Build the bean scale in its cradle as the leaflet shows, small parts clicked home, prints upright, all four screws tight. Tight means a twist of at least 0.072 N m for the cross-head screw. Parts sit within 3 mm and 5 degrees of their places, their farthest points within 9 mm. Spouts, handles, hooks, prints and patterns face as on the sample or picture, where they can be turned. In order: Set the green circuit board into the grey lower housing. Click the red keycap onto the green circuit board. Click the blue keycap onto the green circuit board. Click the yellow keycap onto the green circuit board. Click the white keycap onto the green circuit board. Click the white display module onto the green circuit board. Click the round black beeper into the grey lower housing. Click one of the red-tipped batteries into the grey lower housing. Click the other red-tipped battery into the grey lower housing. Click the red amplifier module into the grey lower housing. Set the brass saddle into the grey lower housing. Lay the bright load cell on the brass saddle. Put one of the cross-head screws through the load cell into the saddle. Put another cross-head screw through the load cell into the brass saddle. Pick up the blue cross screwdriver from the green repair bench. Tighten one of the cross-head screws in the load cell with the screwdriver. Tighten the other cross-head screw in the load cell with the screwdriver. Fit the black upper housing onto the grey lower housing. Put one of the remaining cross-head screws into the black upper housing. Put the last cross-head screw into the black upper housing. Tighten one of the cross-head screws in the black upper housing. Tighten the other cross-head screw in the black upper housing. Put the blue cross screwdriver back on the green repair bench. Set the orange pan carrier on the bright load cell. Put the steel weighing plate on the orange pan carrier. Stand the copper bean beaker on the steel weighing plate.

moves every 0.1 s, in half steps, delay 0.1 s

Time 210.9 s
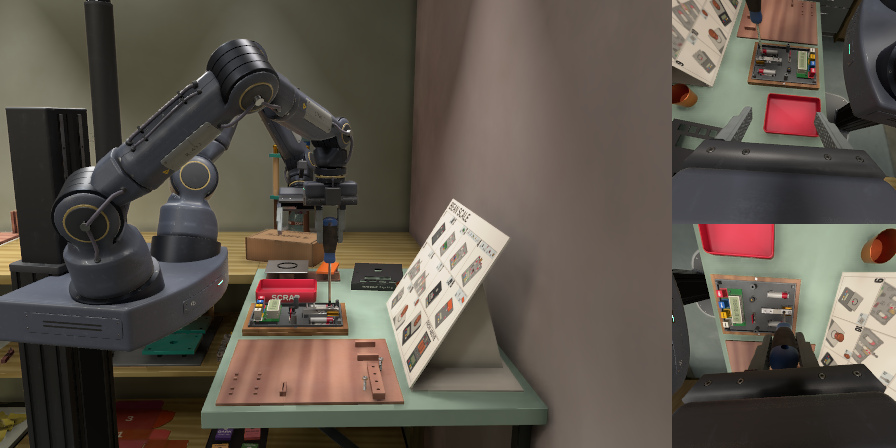C510 R497561540500600499599500517033e461478474 L477568594502571429400500497090e441460611

R499504498502620499500
R497504499499622498500
R499504498499620498500
R499504498501620497500e483482521
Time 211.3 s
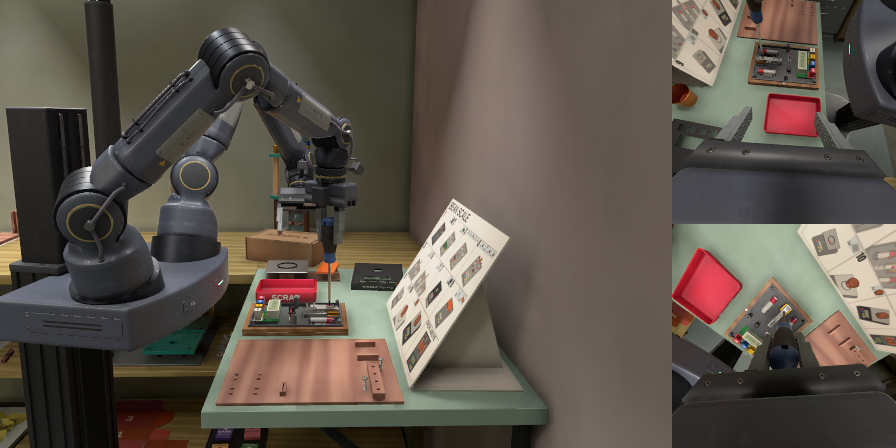C510 R497561539499600500572500430033e457473479 L477568594502571429400500497090e441460611

R498504496502622499500
R499504498501620497500
R497504499499620498500
R497504499499622498500
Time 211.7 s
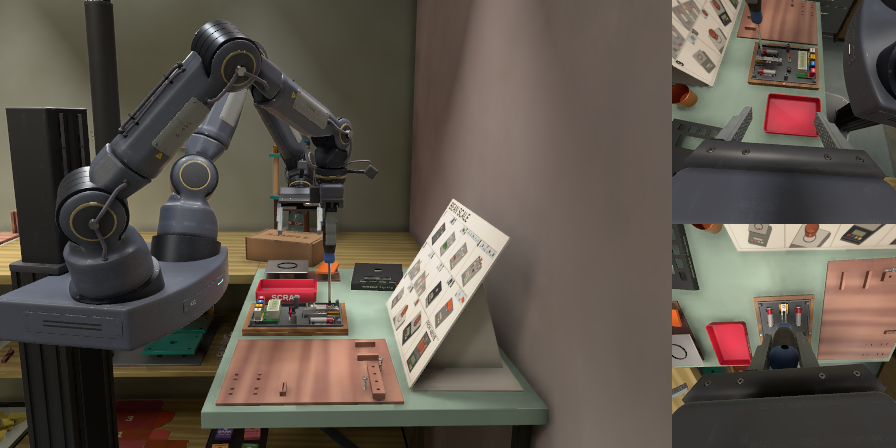C510 R497561539499600501507501400033e453470483 L477568594502571429400500497090e441460611

R499504498502620499500
R499504498502622499500
R499504498500618500500
R497504499499618498500e480492530
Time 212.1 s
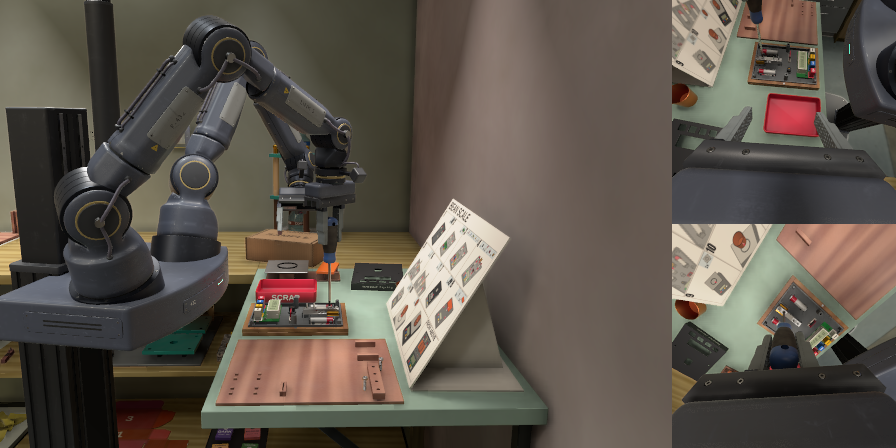C510 R497561539499600501423500436033e448466489 L477568594502571429400500497090e442460611

R497504499499622498500
R497504499500622500500
R499504498500620500500
R497504499500614500500
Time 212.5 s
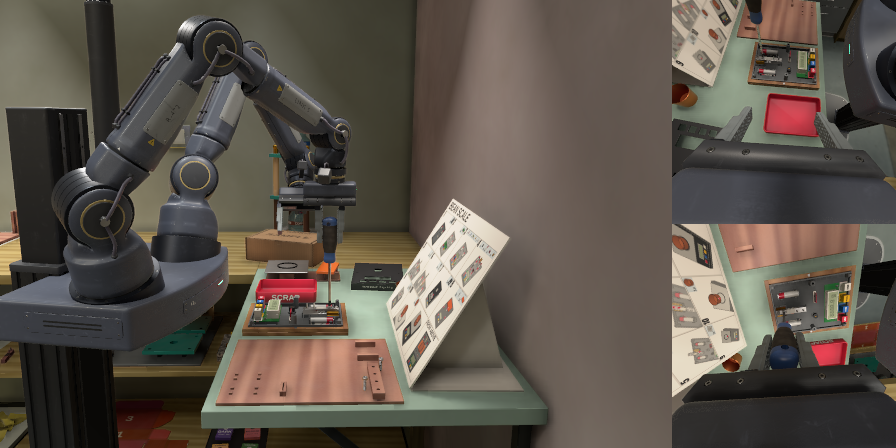C510 R497561540500600501401500514033e444464495 L477568594502571429400500497090e441460611

R497496499499574498500e476494535
R497490499499524498500
R497488499500460500500
R498492496502412499500
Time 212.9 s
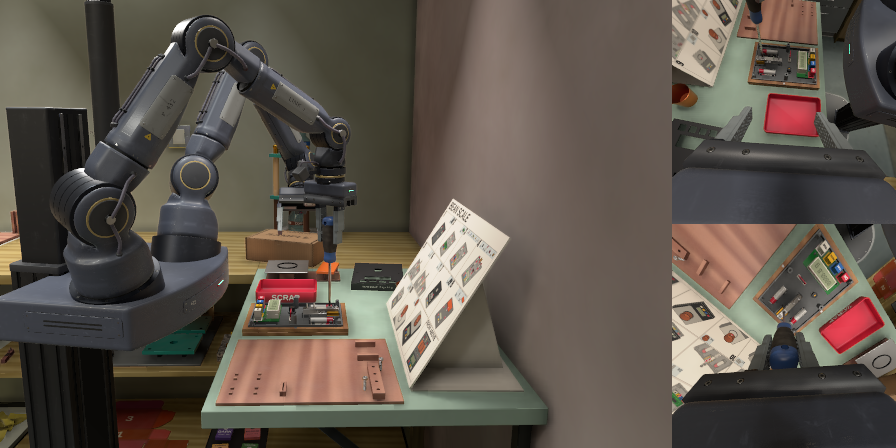C510 R497561540501600500421500561033e440463501 L477568594502571429400500497090e441460611

R498496496502386499500
R497498497500382500500
R497498499500384500500
R497498499500382500500
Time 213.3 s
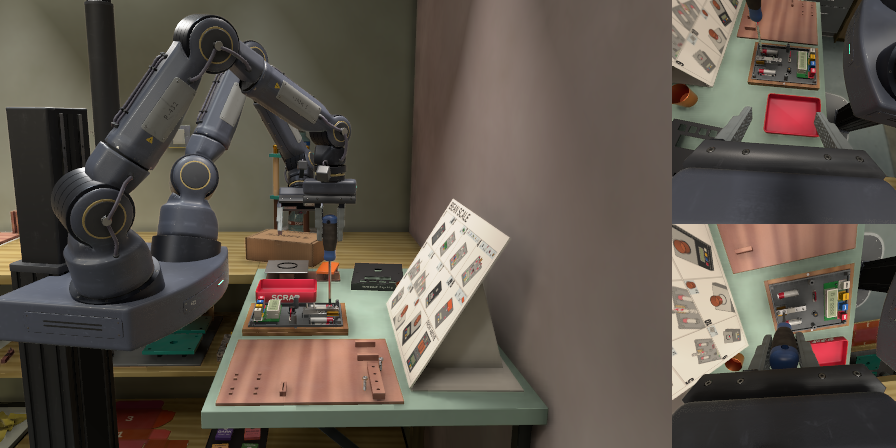C510 R497560540500600501400500496033e443464495 L477568594502571429400500497090e441460611

R499498498500380500500
R499498498499380498500
R498498496500384500500
R497498497500382500500
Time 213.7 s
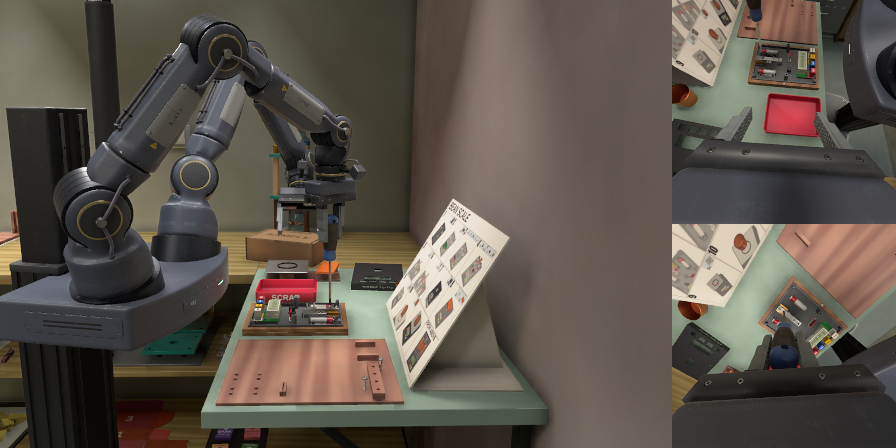C510 R497560540500600501437500422033e448466489 L477568594502571429400500497090e441460611

R497498499500382500500
R497500499500384500500
R497500499500380500500
R499498498500382500500
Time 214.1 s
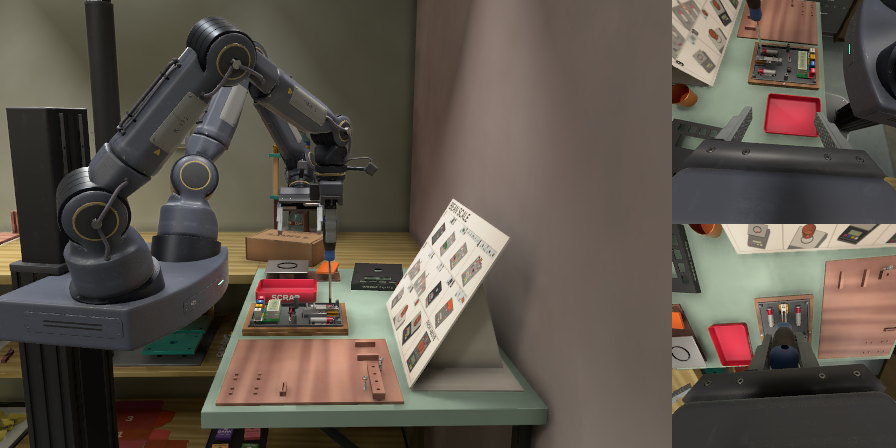C510 R497560539500600500515500401033e452469484 L477568594502571429400500497090e441460611

R497498499499384498500e523522473
R497498499499384498500
R497500497500382500500
R499498498500382500500
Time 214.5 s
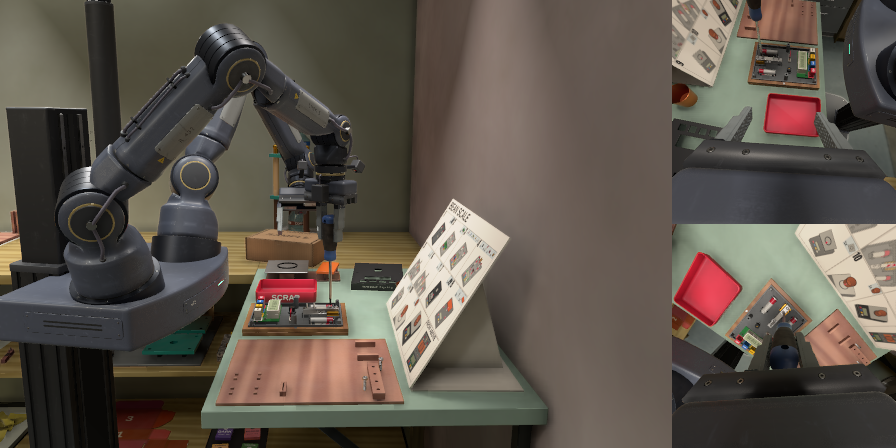C510 R497560540500600500583500445033e456473479 L477568594502571429400500497090e441460611

R497498499500382500500
R497498499500382500500
R497498499500382500500
R497498499499384498500
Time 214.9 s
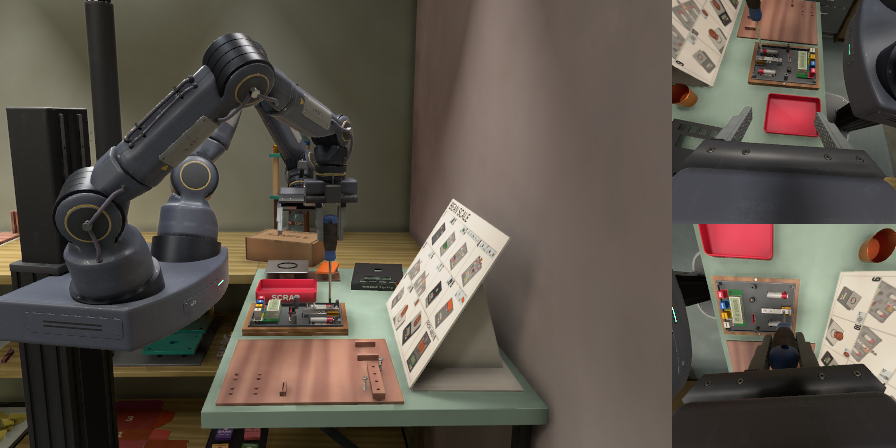C510 R497560540500600500597500526033e460477475 L477568594502571429400500497090e441460611

R497498499499384498500e522528480
R497500499500382500500
R497500499500380500500
R497498499500384500500
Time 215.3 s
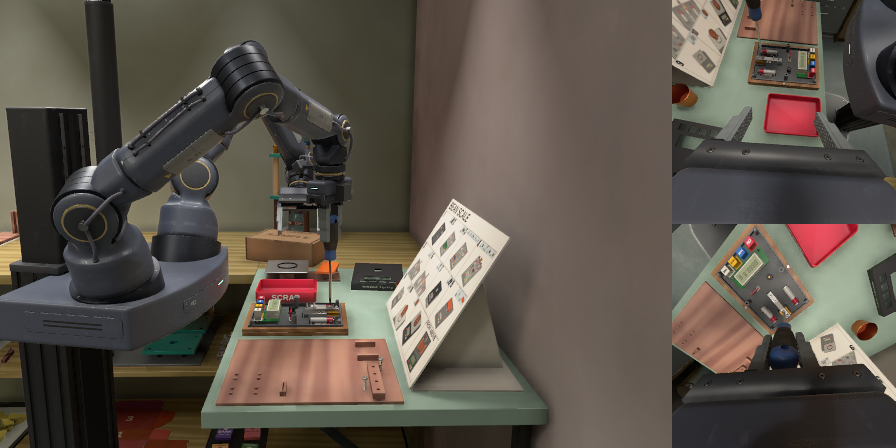C510 R497560540501600500545500589033e464482471 L477568594502571429400500497090e441460611

R496498500500382500500
R497498499500380500500e520536485
R497498499500380500500e522544482
R497500497500392500500
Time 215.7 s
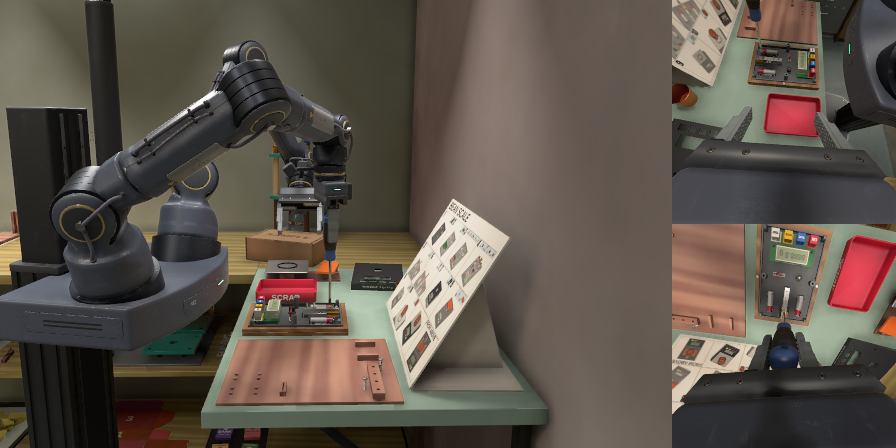C510 R497560540501600500464500593033e468488468 L477568594502571429400500497090e441460611

R497502499500430500500
R497506499500472500500
R497508499
R497510499
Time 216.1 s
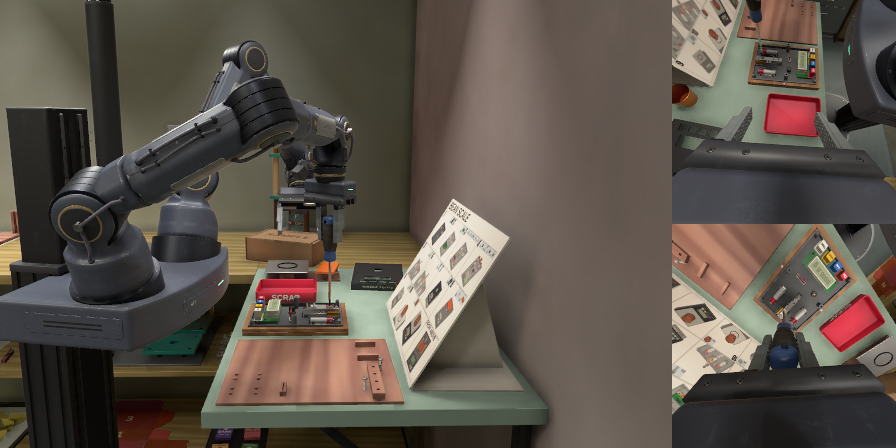C510 R497561540500600500422500563033e470493466 L477568594502571429400500497090e441460611

hold
hold
hold
R498504496502546499500
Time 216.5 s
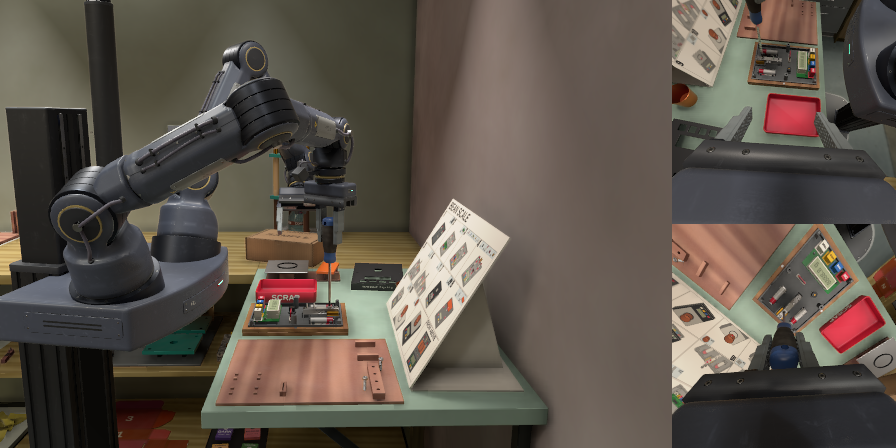C510 R497561540501600500422500563033e470493466 L477568594502571429400500497090e441460611

R498506496502590499500e493484503
R499506498502616499500
R497504499500616500500
R499506498500618500500e488478512
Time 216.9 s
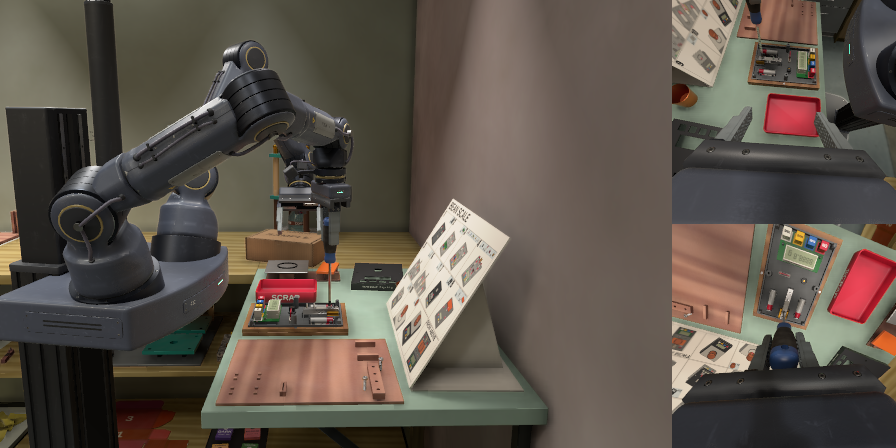C510 R497561540501600500461500592033e469490467 L477568594502571429400500497090e442460611

R497506499500618500500
R499504498502618499500
R497504499502618499500
R499506498502618499500
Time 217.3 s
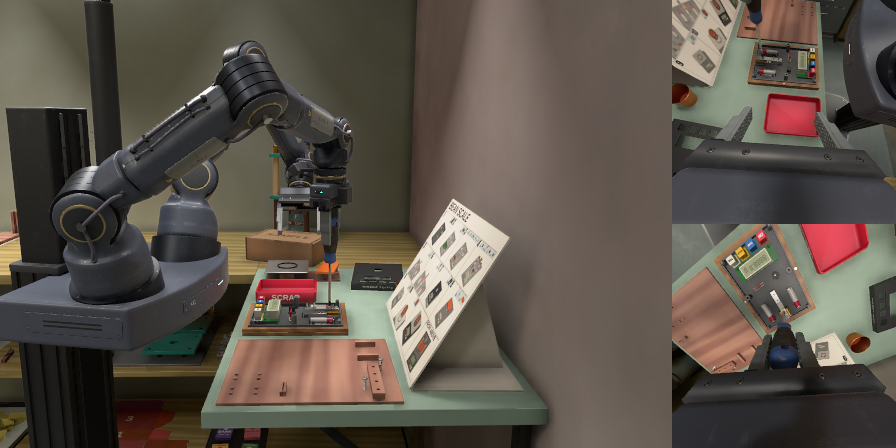C510 R497561539500600500550500587033e466485470 L477568594502571429400500497090e441460611

R497506499500616500500e487480516
R499504498500618500500
R499504498502618499500
R499504498502616499500
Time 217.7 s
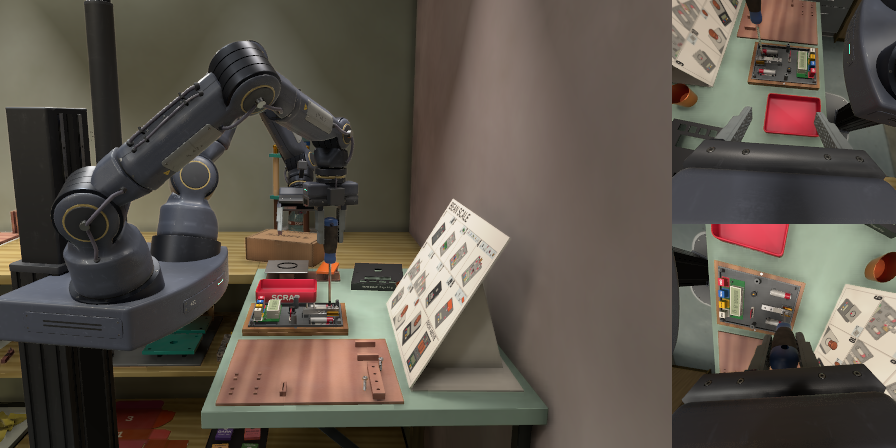C510 R497561539500600499594500533033e463480473 L477568594502571429400500497090e442460611

R497506499501618497500
R497504499499618498500e483482521
R499504498499618498500
R499504498502618499500
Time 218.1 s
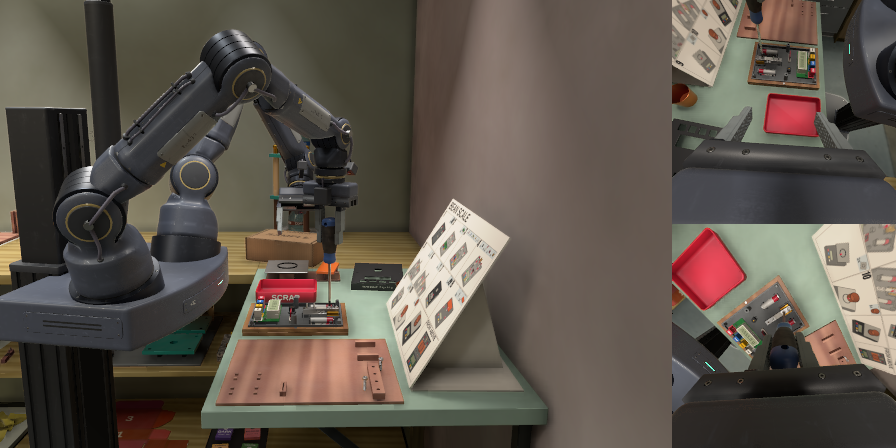C510 R497561540499600499584500445033e459475477 L477568594502571429400500497090e441460611

R499506498501616497500
R497504499501616497500
R499504498501616497500
R499504498502618499500
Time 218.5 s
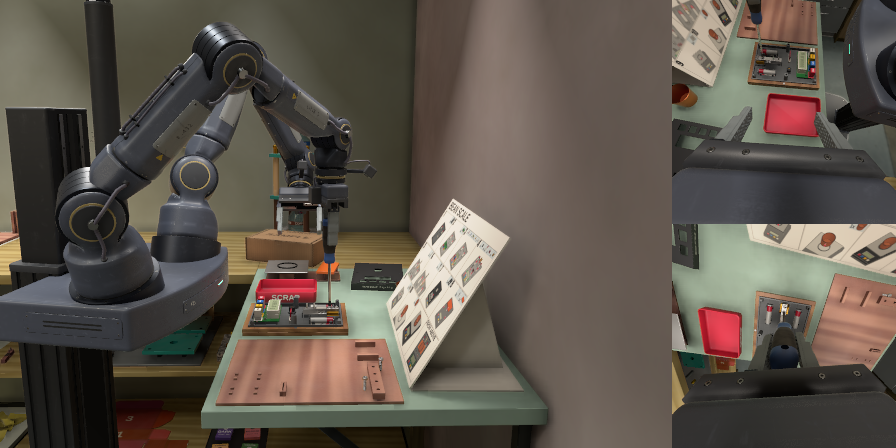C510 R497561540499600500518500402033e454471482 L477568594502571429400500497090e441460611

R499504498500616500500
R497504499499616498500e483488525
R497504499499618498500
R498504496502616499500
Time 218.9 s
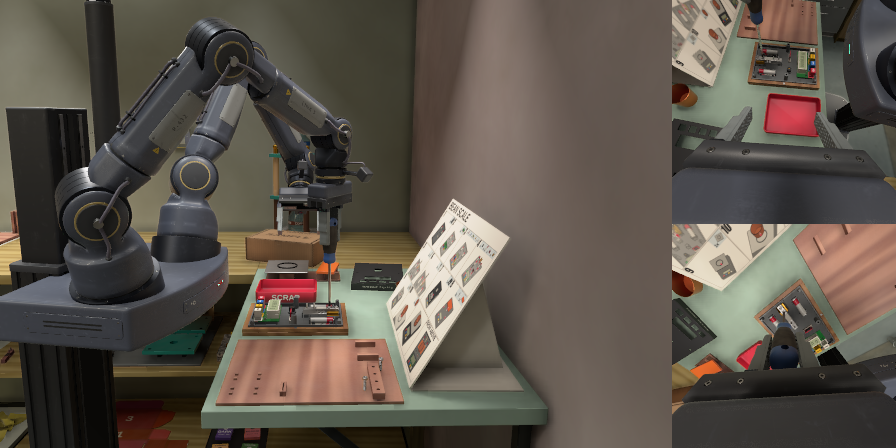C510 R497562540500600500440500420033e450468487 L477568594502571429400500497090e441460611

R499504498502616499500
R497504499499618498500
R497504499499616498500
R497504499500618500500
